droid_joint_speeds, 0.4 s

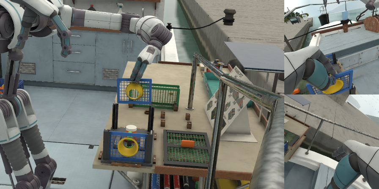R joints 15 86 37 95 86 -94 2, 501 -689 1417, 0 0 -100, 100 0 0, 119, tips 21 -14 152, 30 130 154, 6 130 155. L joints 94 38 -83 97 122 -61 -23, 599 -33 1155, -36 -16 -92, -18 98 -10, 0, tips 22 -48 152, 29 -69 154, 6 -68 154. Torso joints 551. Base. Camera 1020 -1632 1659, -22 92 -33, 97 25 6

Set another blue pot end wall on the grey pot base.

[0.00, 0.00, 0.00, 0.00, 0.00, -0.01, 0.00, 0.00, 0.000, 0.000, 0.000, 0.000, 0.000, 0.000, 0.000, 0.000, 0.000, -0.03, 0.01, 0.00, 0.02, -0.02, 0.02, 0.00, 1.00, 0.000, 0.000, 0.000, 0.000, 0.000, 0.000, 0.000, 0.000, 0.000, 0.000, 0.000, 0.000, 0.000]
